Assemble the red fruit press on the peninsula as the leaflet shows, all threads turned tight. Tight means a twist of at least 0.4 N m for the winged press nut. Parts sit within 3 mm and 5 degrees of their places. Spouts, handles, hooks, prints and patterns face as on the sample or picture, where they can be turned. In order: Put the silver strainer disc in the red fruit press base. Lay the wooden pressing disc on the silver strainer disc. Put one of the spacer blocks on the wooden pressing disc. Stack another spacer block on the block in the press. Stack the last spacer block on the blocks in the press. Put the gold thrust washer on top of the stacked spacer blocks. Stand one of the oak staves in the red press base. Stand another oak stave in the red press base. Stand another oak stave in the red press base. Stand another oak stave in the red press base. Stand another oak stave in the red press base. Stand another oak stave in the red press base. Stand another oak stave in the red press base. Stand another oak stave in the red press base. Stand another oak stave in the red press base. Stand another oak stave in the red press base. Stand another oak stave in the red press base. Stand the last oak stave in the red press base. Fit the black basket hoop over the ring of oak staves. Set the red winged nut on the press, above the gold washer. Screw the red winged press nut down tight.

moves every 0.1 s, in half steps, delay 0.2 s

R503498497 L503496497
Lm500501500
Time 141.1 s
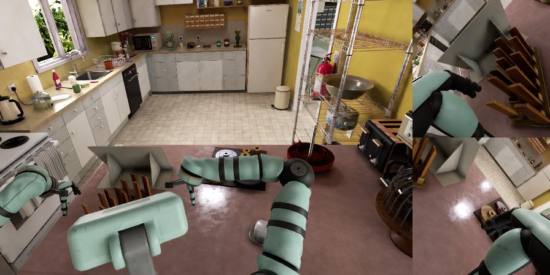C530 R481652412500600500498500600081t513490603i518589604m503590605e556606374 L375647403500600500502500400081t513510603i518411604m503411605e335635326

Li498500500m500516499
Li497500500m500537488
Li496500500m501547468
Li497500500m502536463
Lm501517472
Li499500500
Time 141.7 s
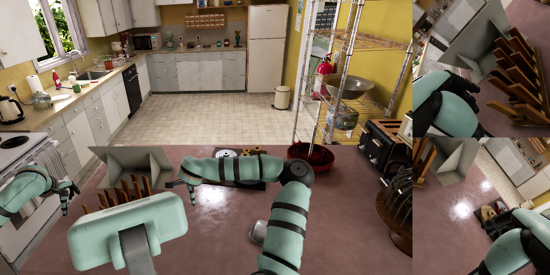C530 R481652412500600500498500600081t513490603i518589604m503590605e556606374 L375647403500600500502500400063t513510603i514411604m504459578e335635326

Lm500502494
Li500501500m500500496
R511492495 L504496496t500497501i500503501
R527484491500504500500 L511492495t500490503i500510503m501500497
R547472486500506500500 L516488493t500499500i500503501m500500499
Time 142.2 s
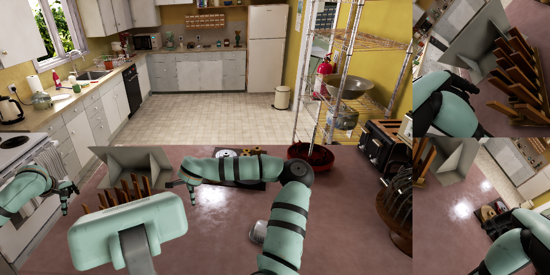C530 R482652412500600500498500600081t513490603i518589604m503590605e556605374 L375647403500600500502500400060t513510603i513413604m505463563e335635326

R567464480500508500500 L516488493t500495501i500508501m500500499
R580458476500510500500 L517488495t500499499i500500499m500500501
R584454475500510500500 L517488495t500492502i500504501m501500500
R585454474500510500500 L516488493t500482502i500512501m500500498
R585454474499510499500 L516488493t500498499i500497498m500500501
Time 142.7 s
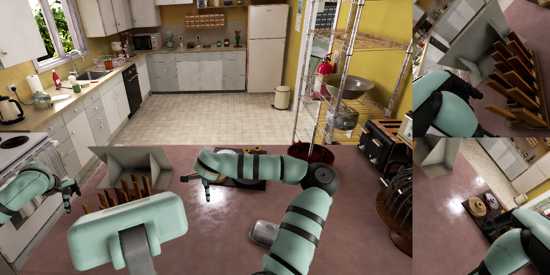C530 R500642408500600500506500600081t513490603i518589604m503590605e570603362 L379645402500600500502500400047t513503605i513423607m505463562e335633328

R584454475499510499500 L517488495m500500501
R585452477500510500500 L517488495t500506498i500492498
R587452475500510500500 L518486496t500500499i500500499
R585454474499510499500 L520484495t500491501i500509501m500500499
R584454475500512497500 L521486493t501480500i501520500m500500497
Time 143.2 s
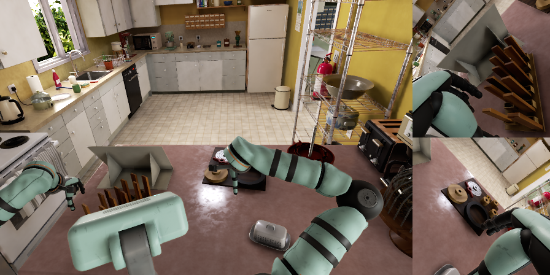C530 R523630402499600500515500599081t513490603i518589604m503590605e585604344 L383642401500600500502500400044t513499604i513422606m506463562e336631331

R584454475500512497500 L521486493t500498500i500502500m499500500
R583454476499510499500 L514488495t500491499i500507499m499500500
R578456478500510500500 Lt499504499i499496499m500500502
R565464482500508500500 Lt499506499i499495499
R548472484499506499500 Lt500509500
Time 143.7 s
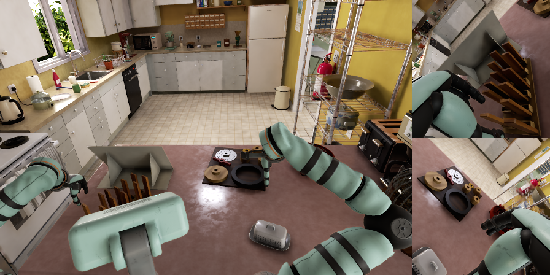C530 R546618396499600500525500597081t513490603i518589604m503590605e592608330 L388640400500600500502500400025t513486604i513434606m505463562e338630334

R529482489 Lt500506500i500495500
hold
hold
hold
hold
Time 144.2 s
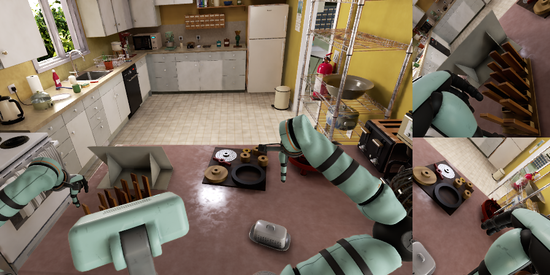C530 R553615394500600500527500596081t513490603i518589604m503590605e593609327 L388640400500600500502500400037t512495604i513427605m505463563e338630334

hold
R502496496 L502496496
R502494496 L500494494
hold
hold
hold
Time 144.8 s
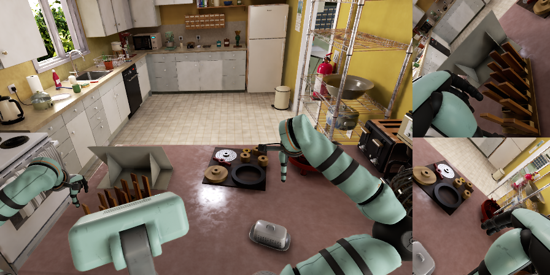C530 R553614394500600500527500596081t513490603i518589604m503590605e593609327 L388640400500600500502500400037t512495604i513426605m505463563e338630334

B499501499
B497503496
B494507492
B491510487
B488513483
R493494493 B485517480
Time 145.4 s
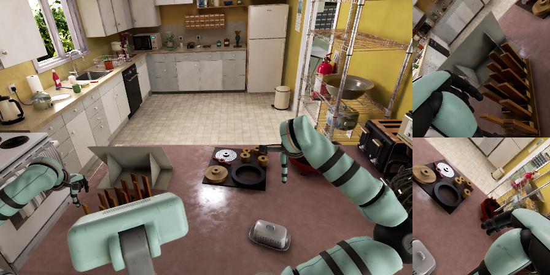C530 R554615391499600499529501596081t513490603i518589604m503590605e591609322 L388640400500600500501500400037t512495604i513426605m505463563e336630334

B482520476
B480523471
B478526467
B475529464
B472532461
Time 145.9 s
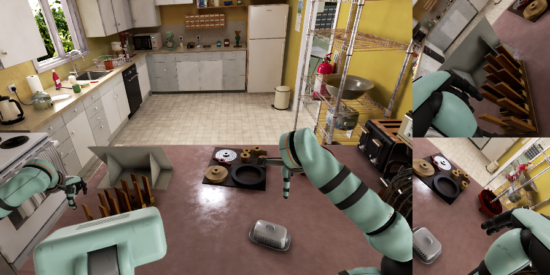C530 R550614372500600500538500593081t513490603i518589604m503590605e581609299 L387639397500600500491500400037t512495604i513426605m505463563e328630337

L496498496 B470535458
B468538454
B466541451
B464543448
B463545445
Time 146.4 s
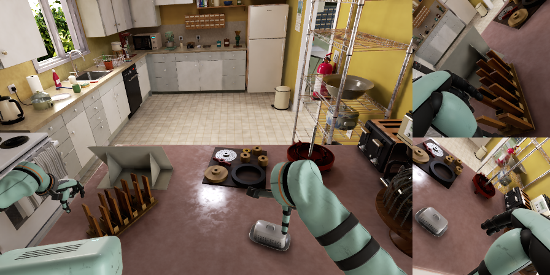C530 R542614342499600500552500585081t513490603i518589604m503590605e559609264 L384639393500600500475500403037t512495604i513426605m505463563e316630344

B461547443
B459549441
B458551439
B458553437
B456554436
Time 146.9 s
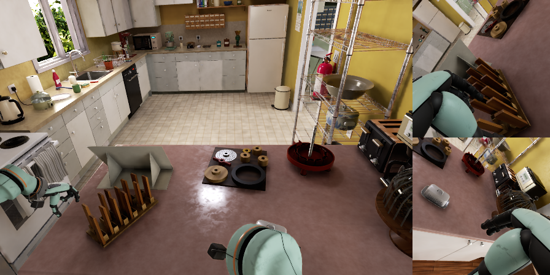C530 R523614304499600500570501572081t513490603i518589604m503590605e521609223 L380640388500600500455500411037t512495604i513426605m505463563e303630355

B455555434
B455556433
B455556433
B454557432
B453558431
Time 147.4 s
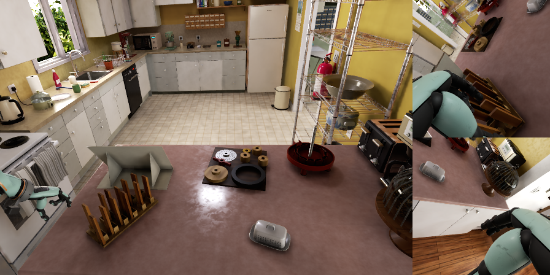C530 R490614267500600500585500552081t513490603i518589604m503590605e469609189 L373639384500600500434500425037t512495604i513426605m505463563e291630372

B453558431
B454557431
B454557431
B454556433
B455555434
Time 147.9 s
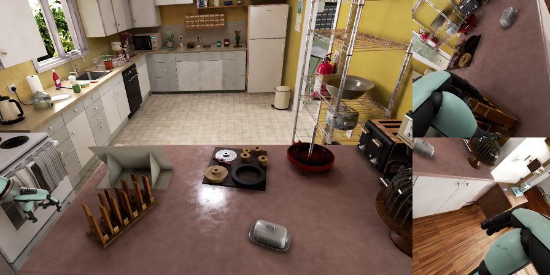C530 R448614238500600500596500528081t513490603i518589604m503590605e406609168 L366639382500600500416500445037t512495604i513426605m505463563e283630392

B456555435
B457554436
B458552438
B459550439
B460548442
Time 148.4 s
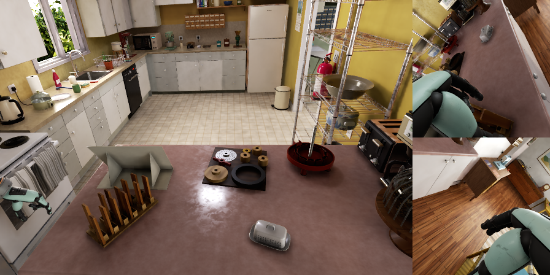C530 R402614222500600500600500503081t513490603i518589604m503590605e345609165 L359640382500600500405500468037t512495604i513426605m505463563e281630412

B461547444
B463544447
B465542449
B467539452
B469537455
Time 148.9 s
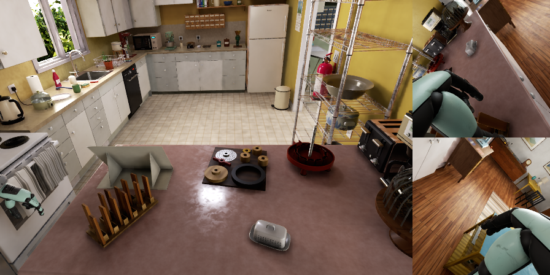C530 R360614218500600500598500481081t513490603i518589604m503590605e293609174 L352640383500600500401500489037t512495604i513426605m505463563e283630429

B471534458
B473531462
B476528466
B479525469
B481522472
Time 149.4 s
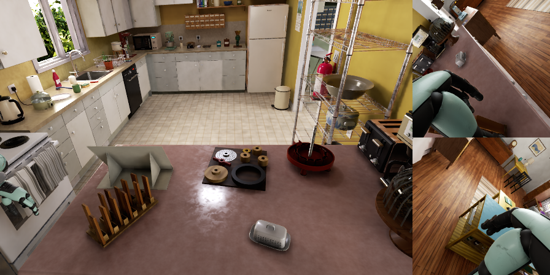C530 R328614221500600500594500465081t513490603i518589604m503590605e257609187 L348640385500600500400500506037t512495604i513426605m505463563e287630441

B483519477
B486516481
B489512485
B492509489
B495506493
